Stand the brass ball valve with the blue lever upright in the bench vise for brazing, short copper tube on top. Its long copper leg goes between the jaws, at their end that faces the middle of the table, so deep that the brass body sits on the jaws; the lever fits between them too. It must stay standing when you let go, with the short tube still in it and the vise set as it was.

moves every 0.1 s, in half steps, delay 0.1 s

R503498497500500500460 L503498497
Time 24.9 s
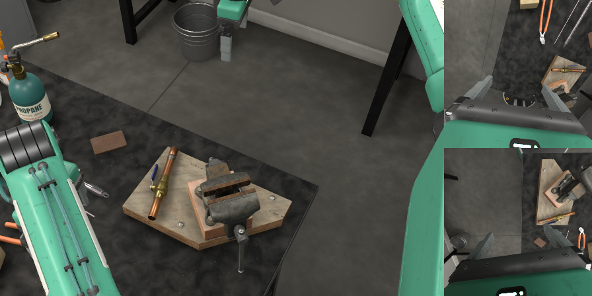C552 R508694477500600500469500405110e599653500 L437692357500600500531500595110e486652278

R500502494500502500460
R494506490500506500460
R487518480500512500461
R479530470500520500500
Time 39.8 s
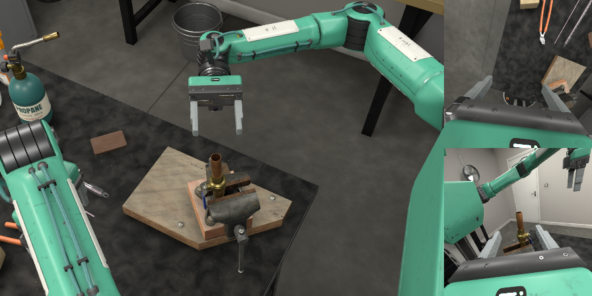C552 R500700417505507400400500495076e586700500 L437692357500600500531500595110e486652278

R501498498
hold
hold
hold
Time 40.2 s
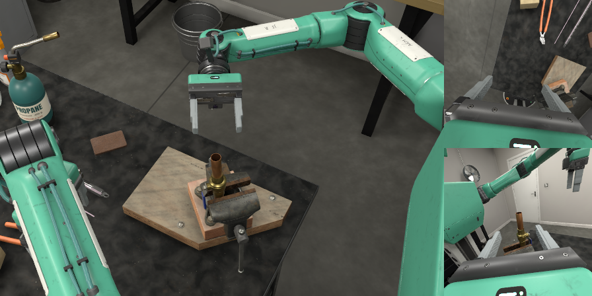C552 R499700417505507400400500495076e586700500 L437692357500600500531500595110e486652278

hold
hold
hold
hold
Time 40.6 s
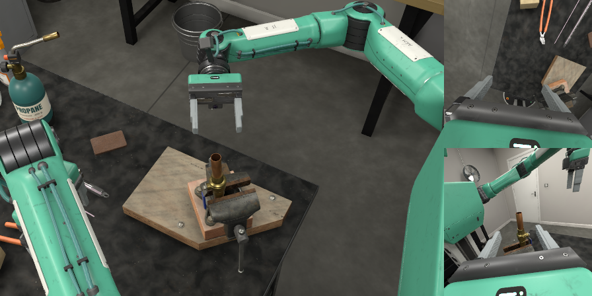C552 R499700417505507400400500495076e586700500 L437692357500600500531500595110e486652278

done
